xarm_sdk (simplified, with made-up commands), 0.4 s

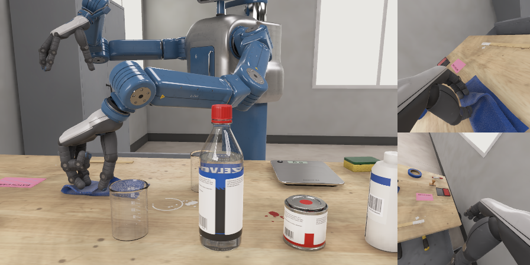R 777 -63 1226, 0 0 -100, 100 0 0, 136, tips 21 -15 175, 30 148 177, 6 149 178, -18 150 173, -40 147 146. L 911 453 934, 2 -3 -100, -54 84 -4, 32, tips 21 -40 177, 33 -93 178, 9 -93 178, -14 -57 94, -30 -55 85. Camera 1198 1218 1199, -62 -76 -18, -77 64 0
right.set_servo_cartesian([776.8, -62.6, 1225.6, -179.9, 0.1, 90.1])
right.set_gripper_position(850)
right.move_thumb(21.2, -15.5, 175.3)
right.move_index(29.9, 148.4, 177.0)
right.move_middle(5.6, 149.1, 178.0)
right.move_ring(-17.8, 149.7, 172.7)
right.move_little(-39.9, 147.0, 145.9)
left.set_servo_cartesian([910.6, 453.3, 933.6, -177.9, 0.1, -147.5])
left.set_gripper_position(199)
left.move_thumb(21.2, -40.0, 176.7)
left.move_index(33.4, -93.1, 178.5)
left.move_middle(9.0, -93.3, 177.9)
left.move_ring(-14.1, -57.0, 93.8)
left.move_little(-30.3, -55.3, 84.9)

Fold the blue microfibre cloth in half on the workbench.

right.set_servo_cartesian([777.3, -63.2, 1225.2, -179.9, 0.1, 90.0])
left.set_servo_cartesian([911.2, 452.7, 933.4, -178.0, 0.1, -147.5])
left.set_gripper_position(111)
left.move_thumb(21.3, -47.0, 176.7)
left.move_index(33.5, -83.5, 177.6)
left.move_middle(9.0, -86.3, 177.9)
left.move_ring(-14.2, -57.1, 93.8)
left.move_little(-29.5, -55.2, 85.0)
